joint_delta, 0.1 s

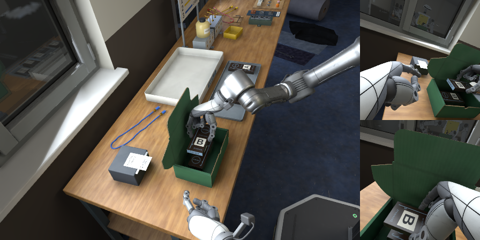R joints 36 13 -44 109 13 -84 70, 614 59 930, 0 39 -92, 100 0 0, 34, tips 13 15 134, 17 83 135, 7 49 68, -11 47 60. L joints -4 81 -33 126 19 -5 109, 498 300 954, 11 -81 -57, -99 -14 0, 0, tips 27 -86 102, 31 -119 131, 5 -43 71, -11 -41 64. Torso joints 755. Base. Camera 363 619 1644, 35 -61 -71, -92 -38 -12

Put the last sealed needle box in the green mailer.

R491502489486492523504485t502518498i501483497m500499501r500500500 Lt500500500i500500500m500500499r500500500 B500500500
